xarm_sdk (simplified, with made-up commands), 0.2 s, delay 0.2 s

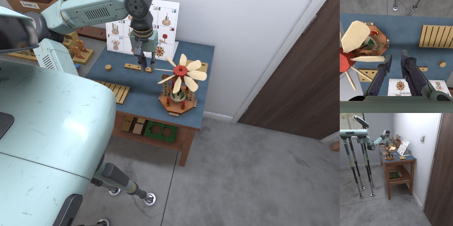R 527 -118 1043, 0 0 -100, -3 100 0, 23. Base. Camera 48 -323 1541, 50 12 -86, 24 -97 0
arm.set_servo_cartesian([527.5, -118.4, 1042.9, -179.9, -0.2, -178.3])
arm.set_gripper_position(163)
base.move(0.0, 0.0, 0.0)

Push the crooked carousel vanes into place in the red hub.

arm.set_servo_cartesian([526.1, -122.5, 1047.7, -179.9, -0.2, -178.3])
